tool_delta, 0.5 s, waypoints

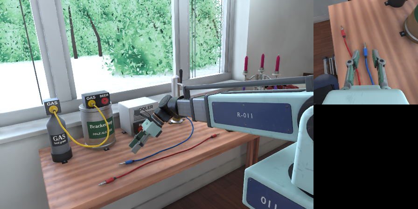R -117 417 795, -70 68 -22, -30 0 95, 36. Base. Camera 1269, -2 29 96, 100 5 0

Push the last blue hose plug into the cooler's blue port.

R486499536502500499500 B500500500
